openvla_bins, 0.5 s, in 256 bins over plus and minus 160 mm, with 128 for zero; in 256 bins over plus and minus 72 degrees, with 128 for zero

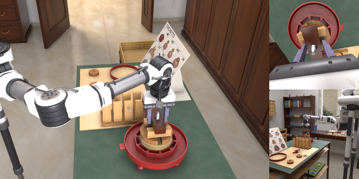R 84 111 1061, -1 82 57, -99 8 -14, 51. Base. Camera 858, 2 -83 -56

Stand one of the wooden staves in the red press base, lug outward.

129 114 120 128 129 129 120 128 128 128
